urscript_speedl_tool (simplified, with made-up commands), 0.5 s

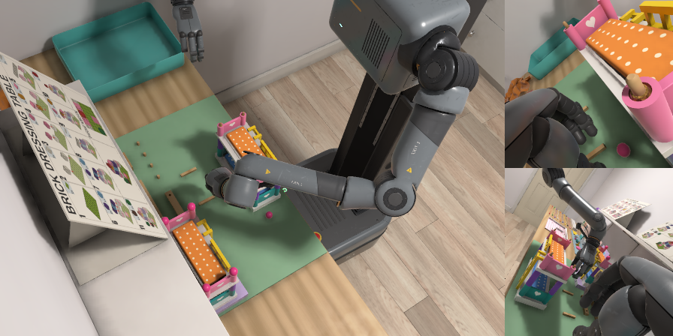R -91 1166 1049, 7 94 -33, 20 -34 -92, 22, tips 17 28 123, 25 66 124, 6 66 124, -13 40 66. L 2 1317 682, 0 100 0, 53 0 -85, 33, tips 17 -22 124, 26 -72 125, 6 -72 124, -13 -40 66. Base. Camera 1415, 5 86 50, 100 -6 0

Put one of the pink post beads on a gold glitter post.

right: speedl(in_tool([0.000, 0.000, 0.000, 0.00, 0.00, 0.00]), a=5)
right: rq_move(196)
right: set_thumb([0.000, 0.000, 0.000])
right: set_index([0.000, 0.000, 0.000])
right: set_middle([0.000, 0.000, 0.000])
right: set_ring([0.000, 0.000, 0.000])
left: speedl(in_tool([0.037, -0.017, 0.069, 0.00, 0.00, 0.00]), a=5)
left: rq_move(166)
left: set_thumb([0.000, 0.000, 0.000])
left: set_index([0.000, 0.000, 0.000])
left: set_middle([0.000, 0.000, 0.000])
left: set_ring([0.000, 0.000, 0.000])
set_base([0.000, 0.000, 0.000])
